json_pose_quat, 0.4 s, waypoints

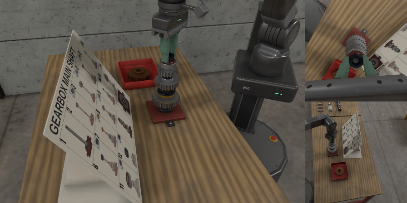R 515 -345 211, 0 0 -100, 96 -28 0, 31. Base. Camera 1137 -200 537, -75 -23 -61, -31 95 2
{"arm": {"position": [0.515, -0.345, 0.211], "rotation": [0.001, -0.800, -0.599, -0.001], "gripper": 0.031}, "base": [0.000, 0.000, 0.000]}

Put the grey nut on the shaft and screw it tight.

{"arm": {"position": [0.515, -0.346, 0.211], "rotation": [0.001, -0.981, -0.192, -0.001], "gripper": 0.022}}
